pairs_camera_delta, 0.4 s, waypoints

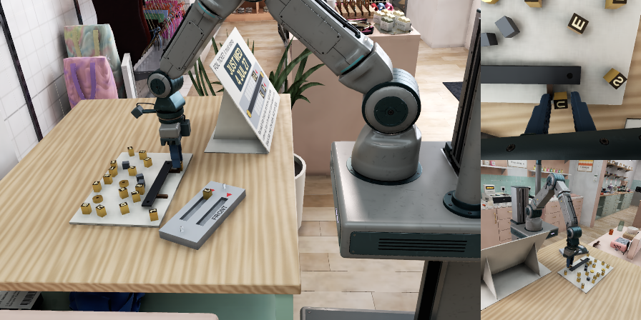R -171 0 1218, 6 87 49, 3 -49 87, 26. Base. Camera 629, -6 -87 -49

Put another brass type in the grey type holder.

position x=+0 y=+4 z=+2 | base forward=+0 left=+0 turn_left=+0.0
